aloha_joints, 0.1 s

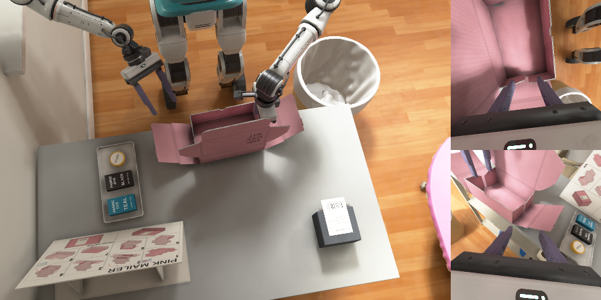R joints 49 70 -88 131 11 -43 58, 440 -195 862, 65 31 -69, 50 -86 9, 73. L joints 74 19 -85 67 76 -83 -42, 554 117 847, 1 0 -100, -100 -1 -1, 61. Torso joints 400. Base. Camera 1061 -126 2083, -33 8 -94, 19 98 2
[1.289, 0.335, -1.482, 1.163, 1.325, -1.453, -0.735, 0.48, 0.850, 1.229, -1.533, 2.282, 0.193, -0.744, 1.017, 0.57, 0.400, 0.000, 0.000, 0.000]

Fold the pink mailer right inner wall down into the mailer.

[1.279, 0.327, -1.486, 1.139, 1.327, -1.448, -0.746, 0.48, 0.684, 1.296, -1.453, 2.189, -0.055, -0.632, 1.317, 0.62, 0.399, 0.000, 0.000, 0.000]
